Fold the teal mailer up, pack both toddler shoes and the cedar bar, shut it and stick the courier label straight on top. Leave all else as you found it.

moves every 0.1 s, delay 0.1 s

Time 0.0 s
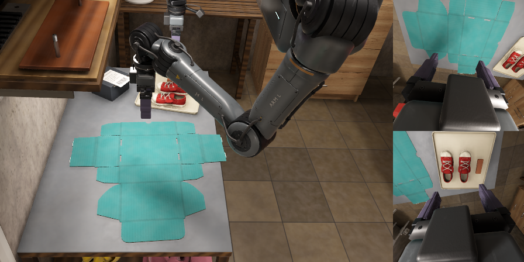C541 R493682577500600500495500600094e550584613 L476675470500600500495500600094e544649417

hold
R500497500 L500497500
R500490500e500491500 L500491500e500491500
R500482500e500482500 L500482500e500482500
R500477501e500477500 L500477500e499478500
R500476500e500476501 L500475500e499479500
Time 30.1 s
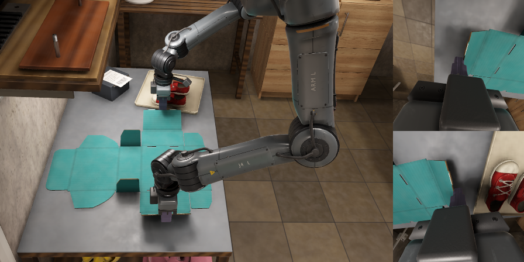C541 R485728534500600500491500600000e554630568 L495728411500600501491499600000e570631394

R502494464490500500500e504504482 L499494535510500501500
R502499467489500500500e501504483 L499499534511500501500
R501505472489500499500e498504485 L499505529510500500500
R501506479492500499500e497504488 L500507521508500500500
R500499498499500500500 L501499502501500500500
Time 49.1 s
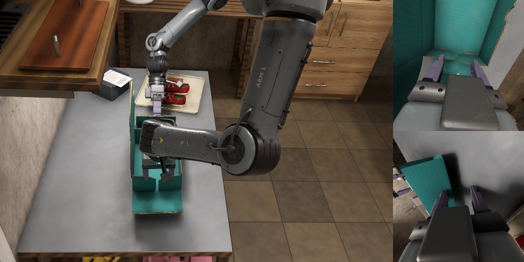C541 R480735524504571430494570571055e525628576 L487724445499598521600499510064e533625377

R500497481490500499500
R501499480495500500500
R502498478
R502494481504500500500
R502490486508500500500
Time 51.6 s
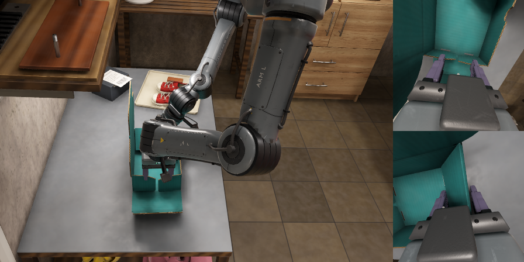C541 R480738494458590495490501600056e541635558 L487724446498598521600500510063e533625376

R501507498501501501500
hold
hold
hold
hold
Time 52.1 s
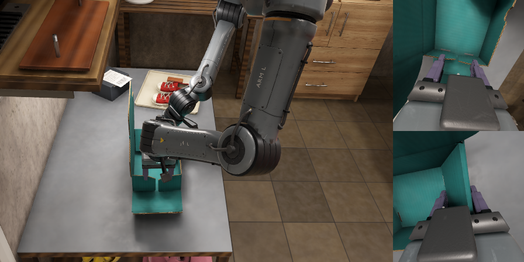C541 R480738494458591496491500600056e541635557 L487724446498598521600500510063e533625376

hold
hold
hold
hold
hold
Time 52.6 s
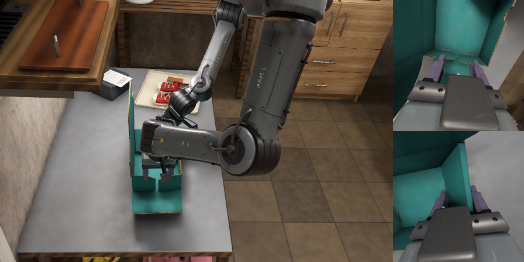C541 R480738494458591496491500600056e541636556 L487724446498598521600500510063e533625376

hold
hold
R499499501499501502460
R498493504499501502460
R497493508500500502460
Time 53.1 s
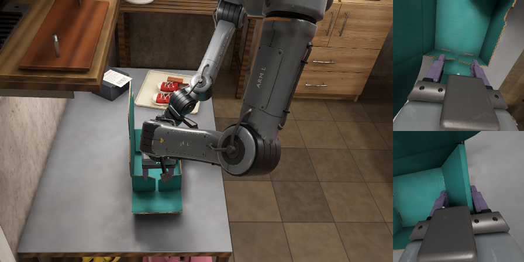C541 R480737494458590496491500600056e541635557 L487724446498598521600500510063e533625376

R498497512
R499499514500501500460
R500500509500501500472
R500500503
R500501501
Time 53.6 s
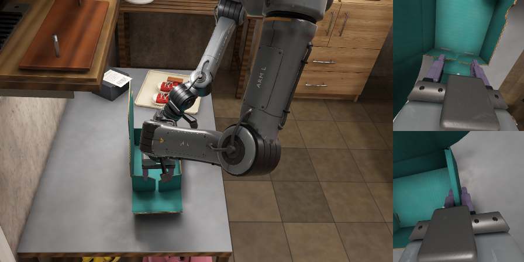C541 R479736498457590496491500600017e542634561 L487724445498598521599500510063e533625376

R501504500
R501507500
R501508499500500500494
R501512499
R501515499501500500504
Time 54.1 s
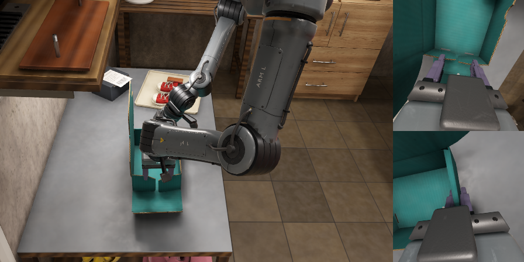C541 R479737499456590496491500600014e542634561 L487724446498598521600500510063e533625376

R501516500502500500500
R501517500504500501500
R500516500505500501500
R500516500
hold
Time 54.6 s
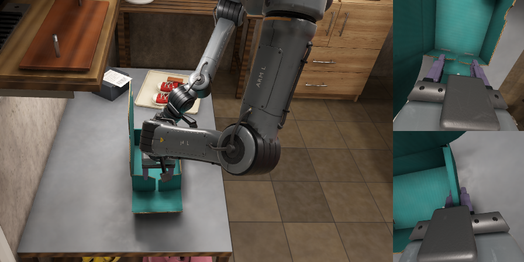C541 R479739499458591498490498599014e541635559 L487724446498598521600500510063e533625376

hold
hold
hold
R500511499501501502500 L504489495505493504493
R500508498498501502500 L506475490509485508500
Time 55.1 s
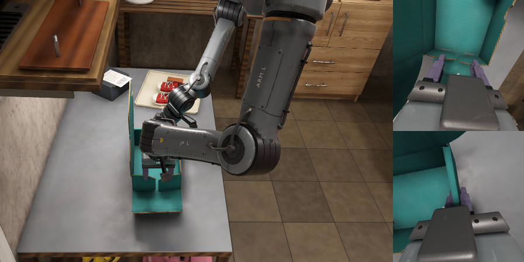C541 R479739499458591498490498599013e541635559 L487724446498598521600500510063e533625376

R500507498 L506479477510475504500
L502491468511467499500
L500499461511464496500
L501502461511463495500
L500503461511463495500
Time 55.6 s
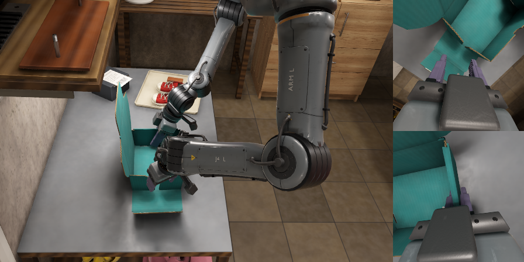C541 R479739499459591496491500600013e541635560 L489717431479592533578496562056e551616362

L501503460511463495500
L500503459511463494500
L501505459510464494500e518489493
L501509459508465493500
L501516462506468490500
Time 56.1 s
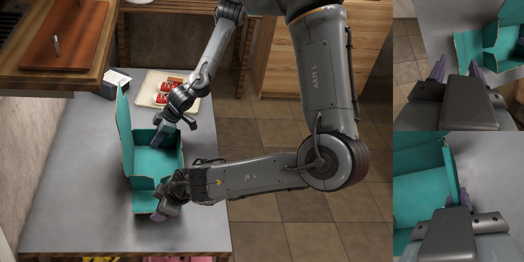C541 R479739499459591497491500600013e541635560 L490719409465588531518474595056e564610357

L501531476500481487500
L500540492495496485500
L498532514493502486500
L498519528494503489500
L499514534501502493500
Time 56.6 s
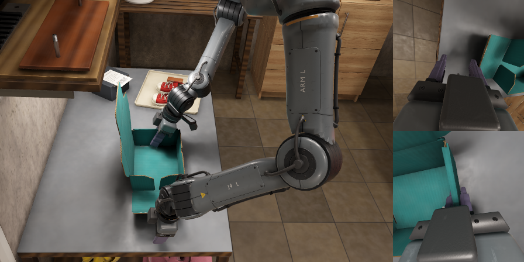C541 R479739499459591497491500600013e542635560 L489734405481596522491476597056e558618365

L499513533509502495500
L499509527516502497500
L499496511522502498500
L500492509526502497500
L500492513528502497500
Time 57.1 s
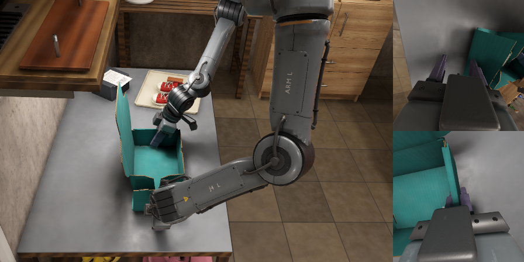C541 R479739499459591496491500600013e541635560 L489737418489587548493451587055e550624373

L499491516528502498500
L499491518525503499500
L498493518517502500500
L498496518510500500500e477501515
L499499518
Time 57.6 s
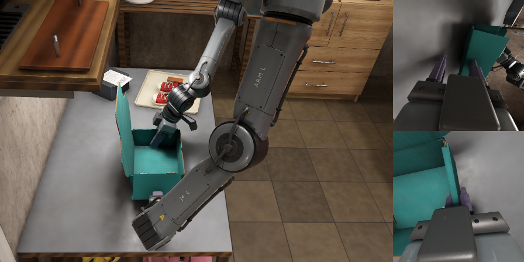C541 R479739499459591497491500600013e542635560 L488732427493559580495419559056e529626381

L500499520
L500495519496500500500
L500492518491500499500
L500489516488500499500
L500487516487500499500
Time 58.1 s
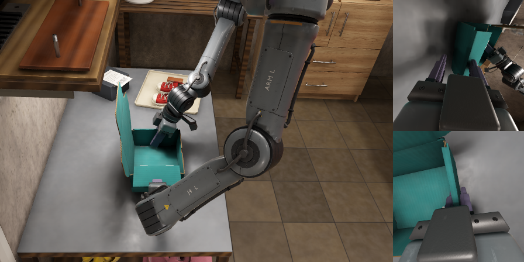C541 R479739499459591497491500600013e542635560 L487728434493561579495420560056e537627379

L500489515487500500500
L500491515487500500500
L500494515486500499500
L500497516486500499500
L500500515487499500500
